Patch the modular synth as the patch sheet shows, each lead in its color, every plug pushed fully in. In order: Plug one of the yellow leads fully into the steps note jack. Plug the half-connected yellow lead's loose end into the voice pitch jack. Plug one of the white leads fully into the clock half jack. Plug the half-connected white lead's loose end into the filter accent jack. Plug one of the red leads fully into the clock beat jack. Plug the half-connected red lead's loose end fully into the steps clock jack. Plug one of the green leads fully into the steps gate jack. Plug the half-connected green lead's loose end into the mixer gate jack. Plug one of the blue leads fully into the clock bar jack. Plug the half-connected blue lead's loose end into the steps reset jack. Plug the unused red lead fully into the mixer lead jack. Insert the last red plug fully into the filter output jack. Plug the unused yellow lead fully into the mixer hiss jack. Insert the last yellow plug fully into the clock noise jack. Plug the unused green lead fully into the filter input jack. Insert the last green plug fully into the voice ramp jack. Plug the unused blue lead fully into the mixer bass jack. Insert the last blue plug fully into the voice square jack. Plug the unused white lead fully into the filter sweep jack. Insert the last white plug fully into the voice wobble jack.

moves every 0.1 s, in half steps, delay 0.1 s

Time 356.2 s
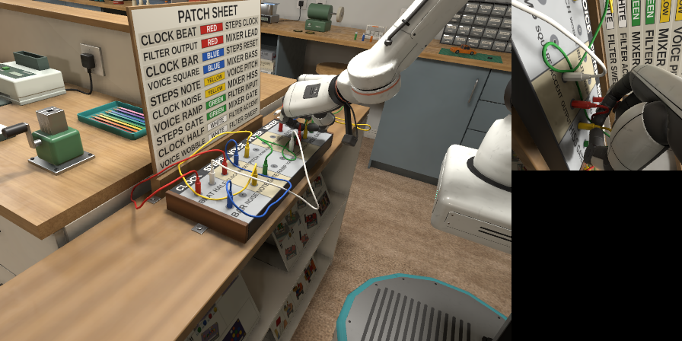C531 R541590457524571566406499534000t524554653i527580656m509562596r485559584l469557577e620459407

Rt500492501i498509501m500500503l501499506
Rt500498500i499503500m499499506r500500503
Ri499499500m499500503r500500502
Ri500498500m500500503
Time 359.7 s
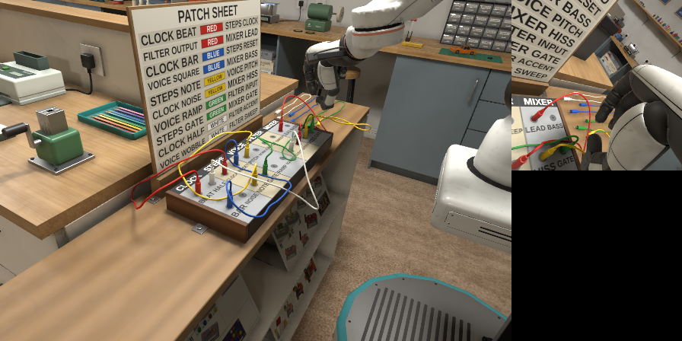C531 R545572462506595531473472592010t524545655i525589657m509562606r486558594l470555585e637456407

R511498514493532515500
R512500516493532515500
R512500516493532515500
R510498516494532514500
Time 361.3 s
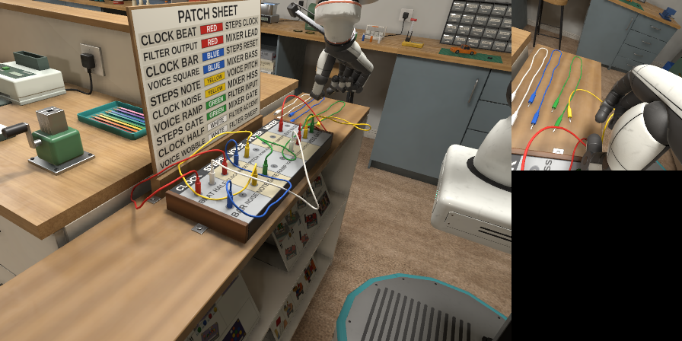C531 R552575473485597521573497568010t524545655i525589657m509562606r486558594l470555585e625458412

R508514514497536508500
R510514513498536507500
R510514513498534507500
R510514513498536507500
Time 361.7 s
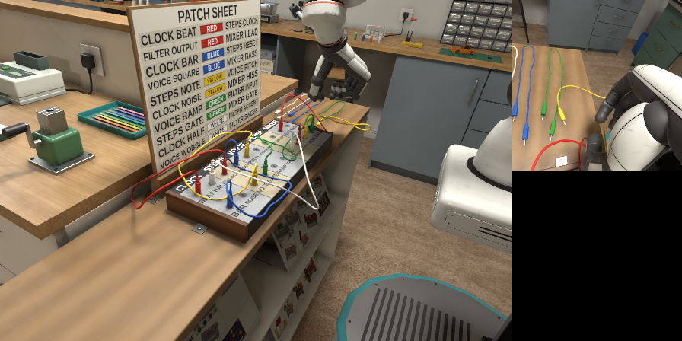C531 R555579476486596524591503542010t524545655i525589657m509562606r486558594l470555585e617460416

R508524511497534503500
R505548509494530497500
R503564509493522493500
R501558507495510491500
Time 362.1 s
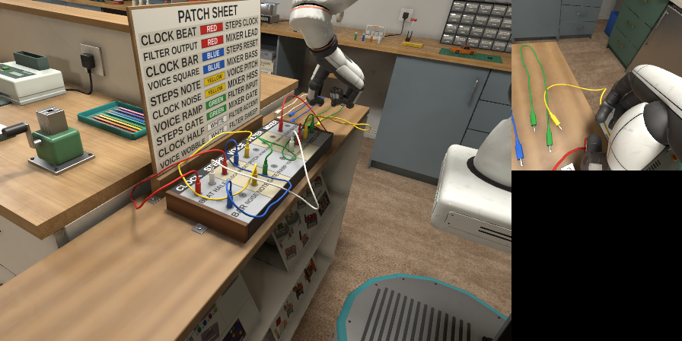C531 R556587478492597524598504518010t524545655i525589657m509562606r486558594l470555585e606465422

R500540503497502494500
R503518500
R503502500
hold
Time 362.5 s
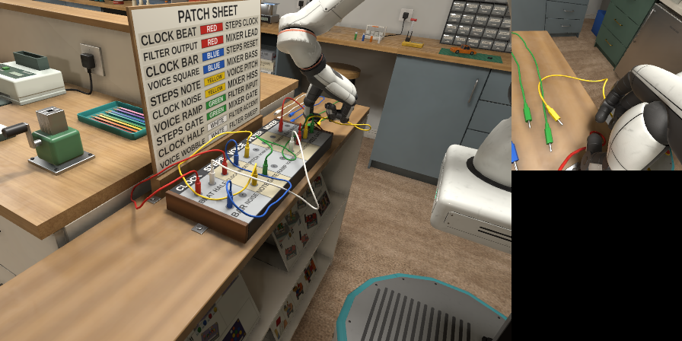C531 R556594479496597523599500515010t524545655i525589657m509562606r486558594l470555585e602468424

R501498499500500500500
hold
hold
hold
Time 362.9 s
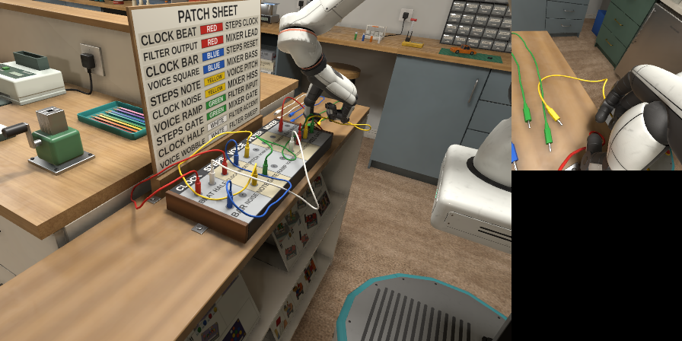C531 R556594479496597523599500515010t524545655i525589657m509562606r486558594l470555585e602468424

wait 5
R503498503500490500500t500501500i500499500
R504496507500480503500t500503499i500496499m500500497r500500498l500500498
R505496509501472504500t500501499i500498499m500500499r500499500l501500500
R507494510501466504500t500501500i500499500
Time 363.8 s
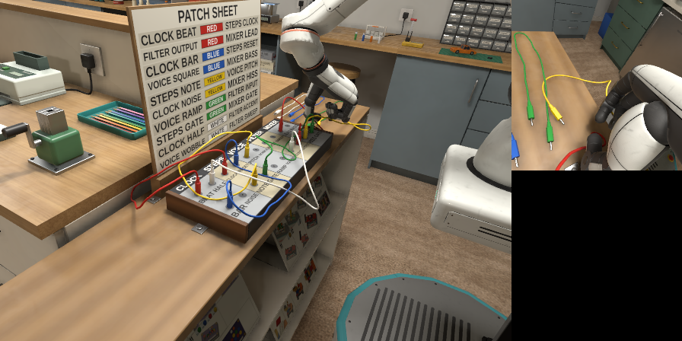C531 R556594479494597522597501523008t524545654i525588657m509562605r486558594l470555584e603467423

R508494511501464504500t500499501m500500502r500500501l500500501
R507492513501464507500i500501501
R507492513501462507500
R507492513503464506500
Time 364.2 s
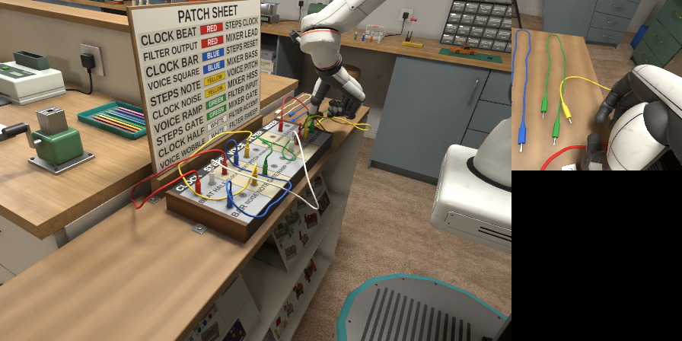C531 R557593482483597519586505551008t524546655i525588657m509562605r486557594l469555585e615461419

R507494516503464506500l501500500
R507494516501464507500
R507492516501462507500
R507492516503464506500
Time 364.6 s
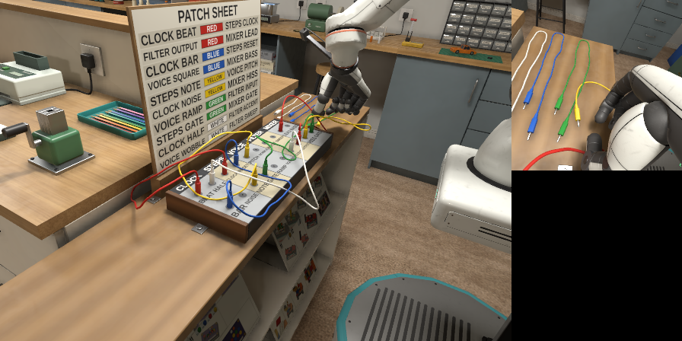C531 R557592485475596514570508571008t524545655i525588657m509562605r486557594l470555585e622459417

R507492519503464506500
R505492520501464507500
R507492519503464506500
R507492519504464507500
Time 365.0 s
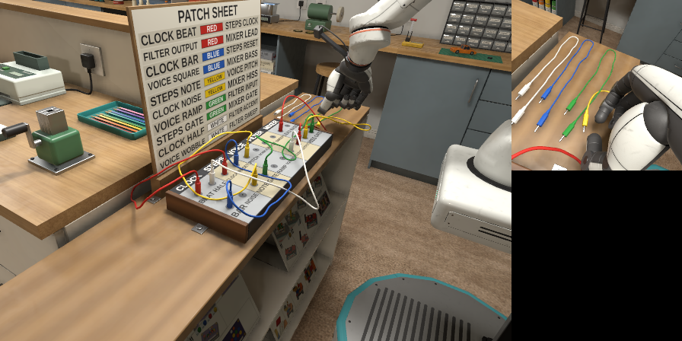C531 R558591489467594506546511588008t524545655i525588657m509562605r486557594l470555585e631457415

R507492521504464507500
R505492523506464506500
R505492523506464506500
R505490520504464504500
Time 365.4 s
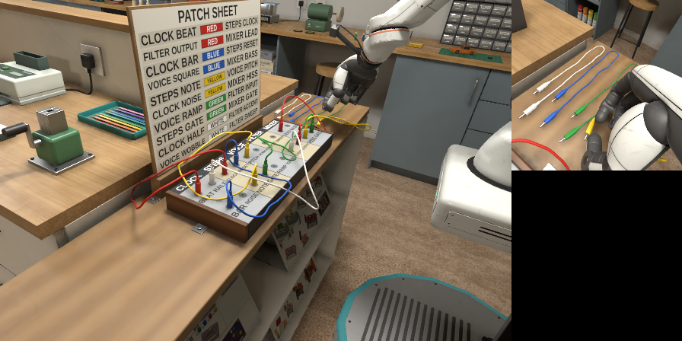C531 R558590492463593497518510598008t524545655i525588657m509562605r486557594l470555585e636456413

R505490520504464504500
R504488524506464506500
R505490523504464504500
R505488523504464504500
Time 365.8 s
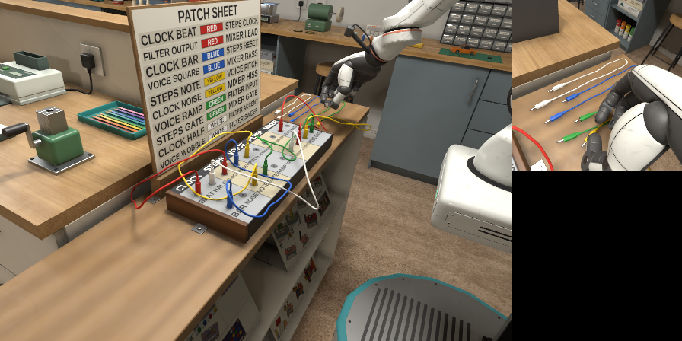C531 R559589496461592488489508599008t524545655i525588657m509562605r486557594l470555585e638456415

R504488521506464506500
R502490520506464506500
R501492521504464504500
R502494520504466504500
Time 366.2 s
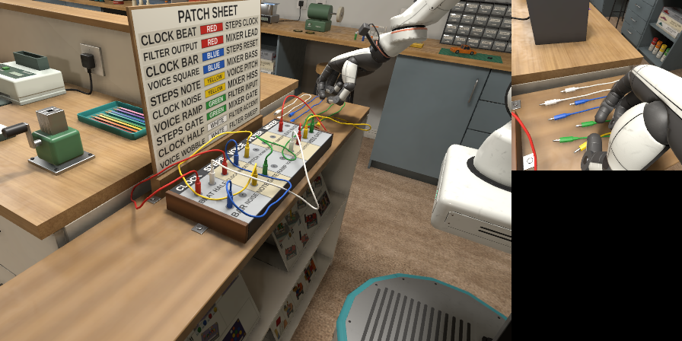C531 R559587500463591481461504592008t524545655i525588657m509562605r486557594l470555585e636457420

R504494518504464504500
R502492517506464503500
R501494518507464504500
R501494516506464506500
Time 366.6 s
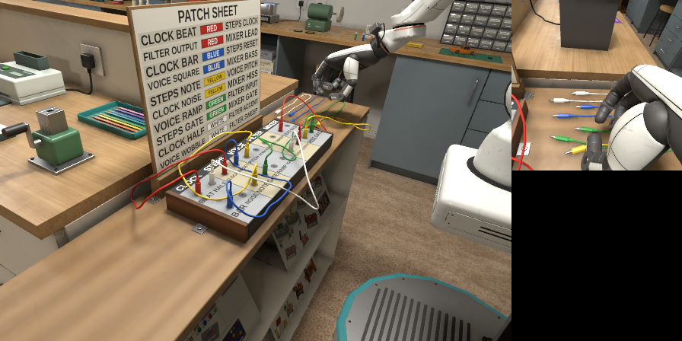C531 R560586504468591474437500577008t524545655i525588657m509562605r486557594l470555585e635459429

R503494514504464504500
R501494513506464503500
R498496513506464503500
R500500514506464503500
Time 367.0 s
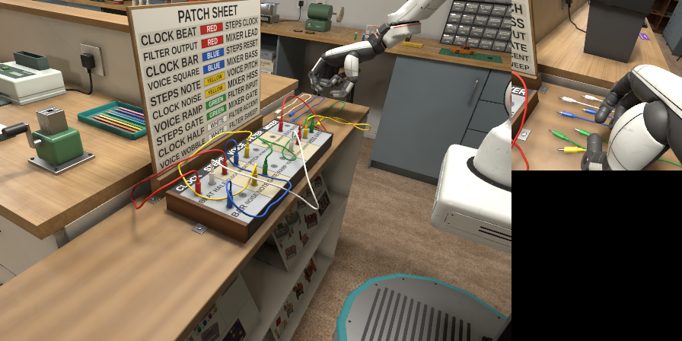C531 R560585507473591470418494556008t524545655i525588657m509562605r486557594l470555585e633462438

R501524513501468501500
R500546511497472500500
R498556507494482500500
R500546503493494498500
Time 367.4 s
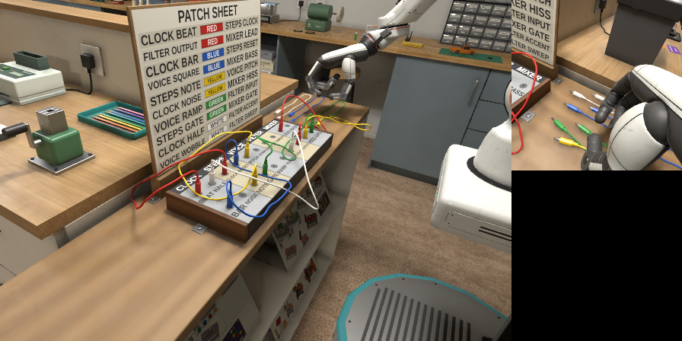C531 R560590510481592465406493533008t524545655i525588657m509562605r486557594l470555585e630468450

R501526499
hold
hold
hold
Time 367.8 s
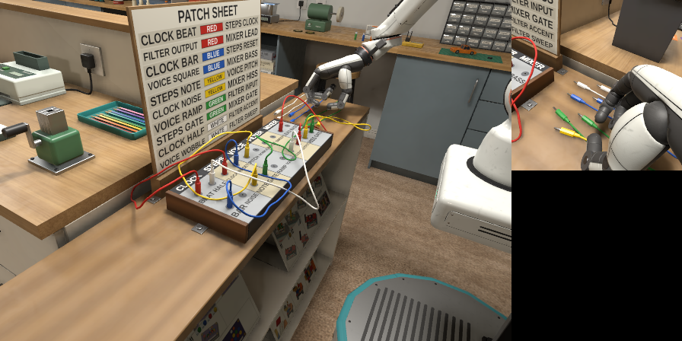C531 R560597510483591461405495531008t524545655i525588657m509562605r486557594l470555585e628472456

hold
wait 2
R500498497
hold
hold
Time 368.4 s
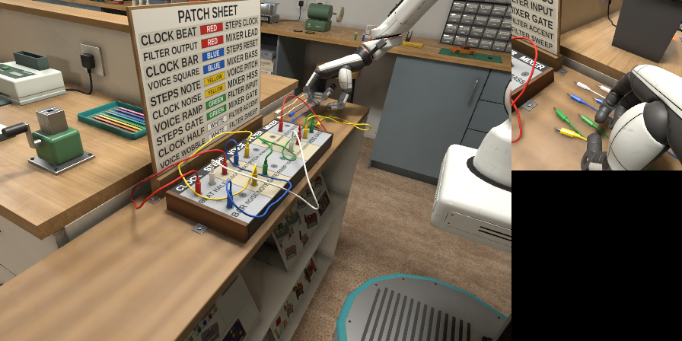C531 R560596510483591462405495531008t524545655i525588657m509562605r486557594l470555585e628472456

hold
R496506482t500501499i500499499
R491516464500500497500t500504498i500496498m500500498r500500498l500500499
R488522459500498494500t500502500i500497500m500501500r501500500l501500500
R491522464t500502499i500497499m500500499r500500499l500500499
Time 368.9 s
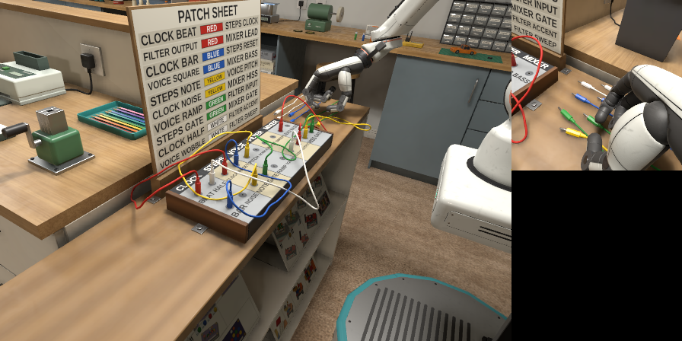C531 R559598506483591462405496531007t524546654i525587656m509562605r486557594l470555584e627471455

R495522474500500497500t501506498i501493497m500500497r500501497l500501497
R496522482499500496500t500499500i500499500m500500501r500500501l500500501
R499522490497500497500t501503499i501496499m500500499r500500499l500500499
R500520494t499498502i499503502m500500503r500499502l500500502
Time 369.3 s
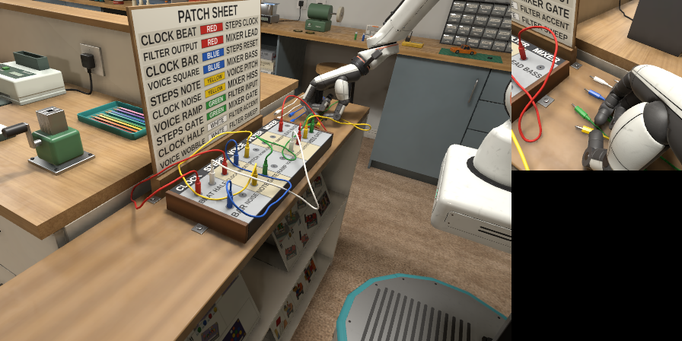C531 R558604500487591461405499530000t525551653i526582655m509562602r486558591l470556582e625472454

R500512497l500500501
hold
Rr500500501
R501502499499502499500
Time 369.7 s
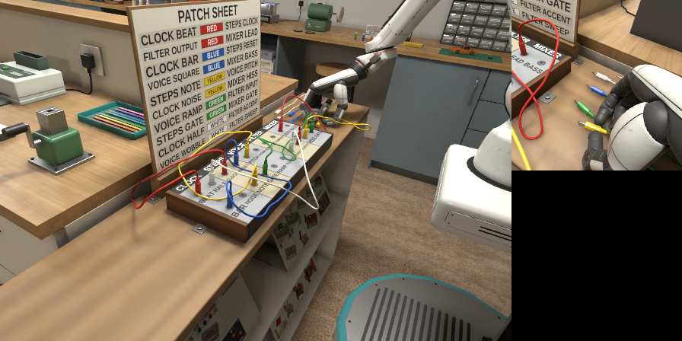C531 R558606500487591461405499530002t524549654i526583656m509561605r486557593l469555585e625473456

Ri499503502
hold
hold
hold
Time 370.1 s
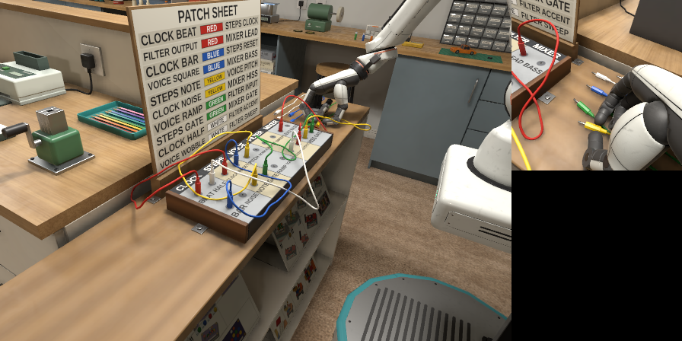C531 R558606499486591460405499531002t524549655i525584656m509561605r486557594l469555585e625473456

hold
hold
hold
Rt500505500i500496500
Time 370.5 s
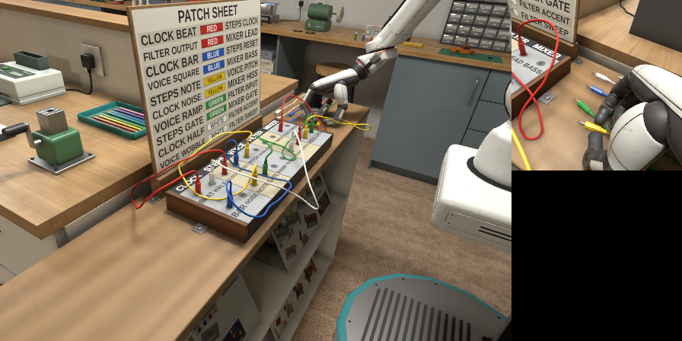C531 R558606500486591461405499531003t524549655i525584657m509561605r486557594l469555585e625473456

Ri500495500
Ri501495500
Rt501504500i501495500
Rt500503500i500499500
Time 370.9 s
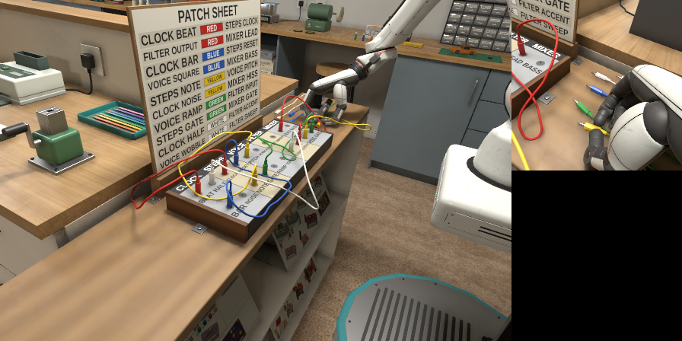C531 R557606500486591460405499531000t524554655i526581657m509561605r486557594l469555585e625473456

Rt500501499i500498499r500500499l501500499
Rt501503498i501495498m500500496r500500496l501501496
Rt501503498i501495498
R503500497m500500495r500500496l501501496
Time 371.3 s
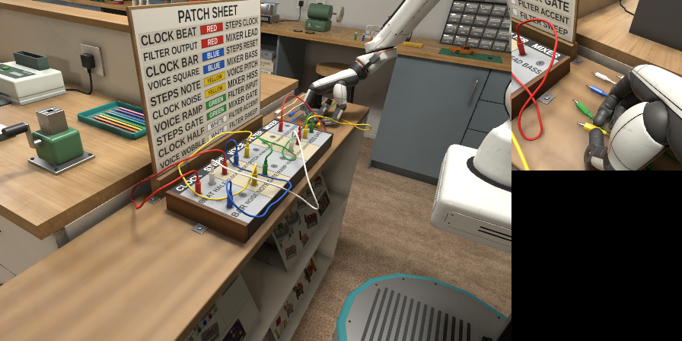C531 R557606500487591460405500531000t524554655i526580657m509562604r486557593l470556583e624473456

R503496497m500500495r500500496l501501497
R503490497r500500496l500501497
R501484499t500502499i500497499m500500496r500501496l500500497
R501480501m500501497l500501497
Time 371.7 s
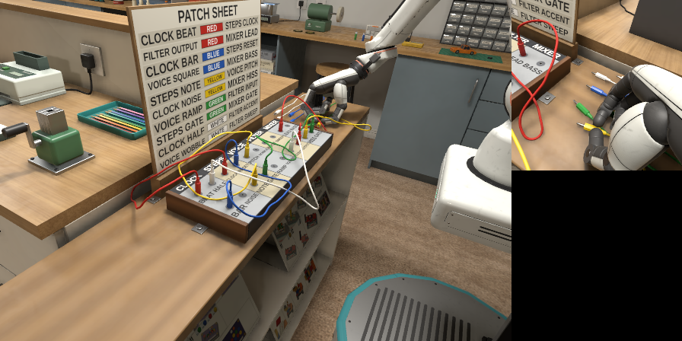C531 R558605500487591460405500531000t524554655i526579657m509562597r486557587l470557578e625472455

R503476506r499502499l500500499
R504476507m500501500
R505480509m500500501l500499501
R504486507
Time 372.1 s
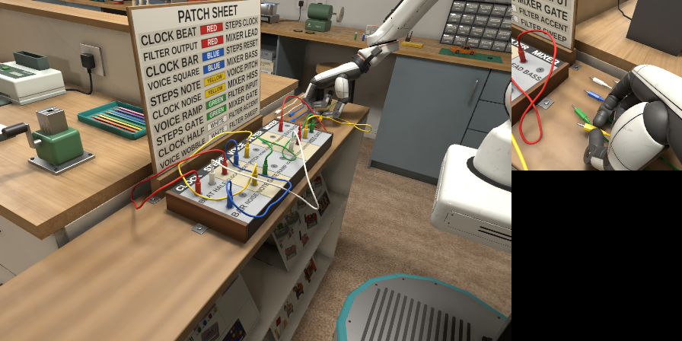C531 R558601501487591460405500531000t524554655i526579657m509563595r486558585l469558577e626471453

R501490504
hold
hold
hold
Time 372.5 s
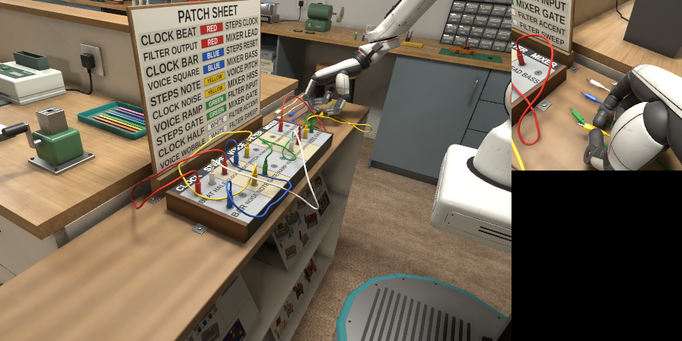C531 R559599502487591460405500531000t524554655i526579657m509562596r486559585l469557577e626470453

R506474506507502502500
R511446514514506503500t501504498i501496498m500500499r500501499l501501499
R515420522521510505500t501505497i501495497m500501497r500501497l501501498
R514410517524512505500t501506497i501494497m500500496r500501496l501501497
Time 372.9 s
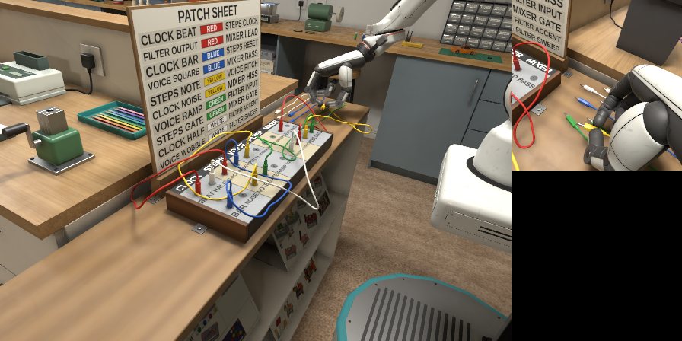C531 R560592505484593467406496534000t524554655i526579657m509562595r486559585l469557577e629467448

R504402499528512503500t501507497i501493497m500500496r500501496l500501497
R491408470532512502500t501508496i501492496m500501497
R473428437534506501500t501509496m500501497r500502498l500501498
R461448416530500499500i502491495
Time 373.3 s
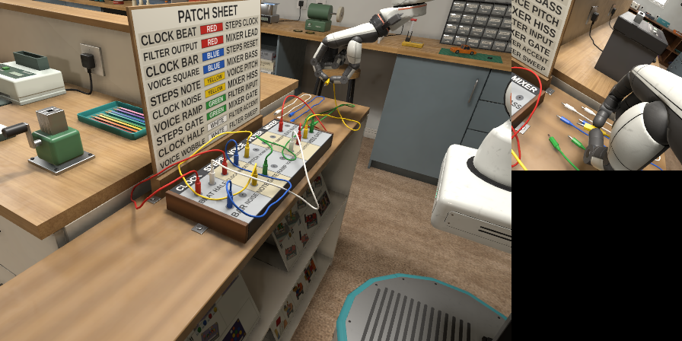C531 R559572504479597491410485541000t524554655i526579657m509563591r486560581l469559573e636458426

R452462404527496499500
R452470404525494501500
R452476404524492502500
R452480404523490500500
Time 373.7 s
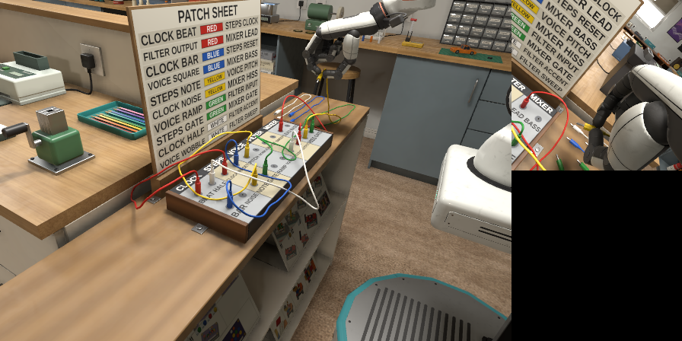C531 R549564484480597512409477534000t525554655i527579657m509564589r486561580l469559572e647456402

R450484401521488499500
R452488404520486500500
R451492403517486500500
R450494401516486499500
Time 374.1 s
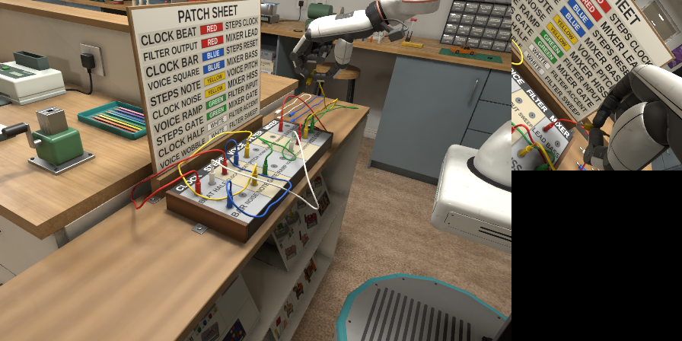C531 R537561461479594528406473521000t525554655i527579657m509564589r486561580l469559572e661458397

R450496401516484496500
R451498403514486495500
R451498403514486495500
R450498404514488495500
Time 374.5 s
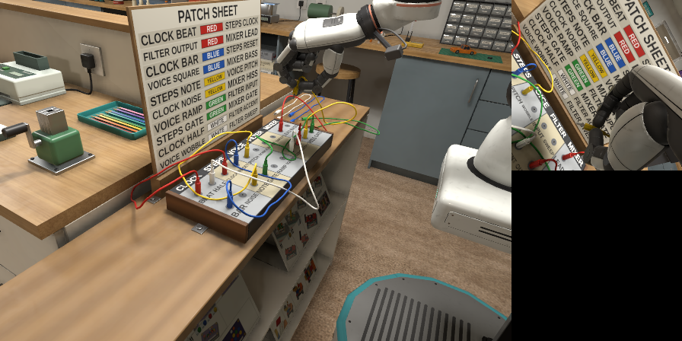C531 R527561442480591537404475509000t525554655i527579657m509564589r486561580l469559572e661457403

R451500406514490495500
R448500403516490493500
R448502403516494493500
R450502404514496495500
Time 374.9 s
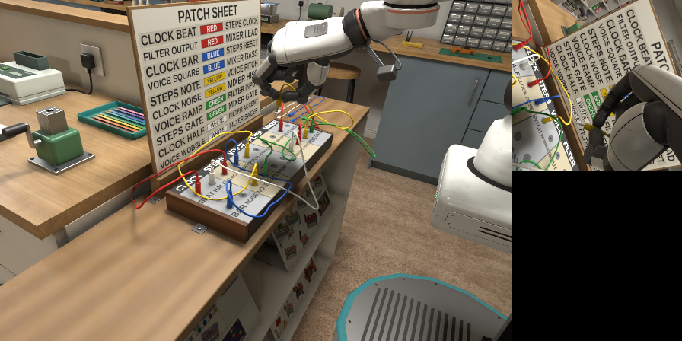C531 R516561422482586548402480500000t525554655i527579657m509564589r486561580l469559572e650456407

R450502404514498495500
R451502408514502495500
R458512419514504495500
R466522433511504495500
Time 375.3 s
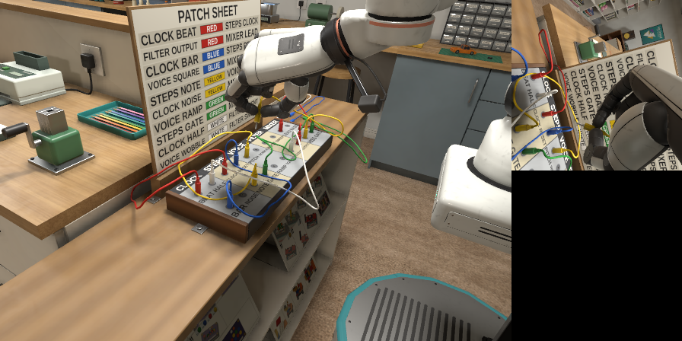C531 R504562399488579560401485499000t525554655i527579657m509564589r486561580l469559572e626458399

R477534459509502492500
R486544477506502492500
R495550491504500493500
R497550497504498493500t501506497i501494496r499500499
